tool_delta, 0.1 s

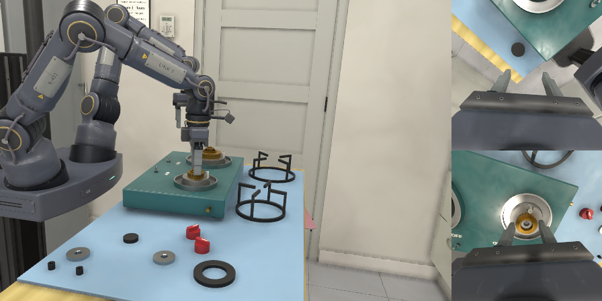R -68 294 968, -1 100 0, 18 0 -98, 50. L -135 246 1372, 0 100 0, -86 0 -51, 67. Base. Camera 1274, 1 24 97, 100 -5 0

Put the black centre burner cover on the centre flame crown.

R486516478500500500497 L500500500
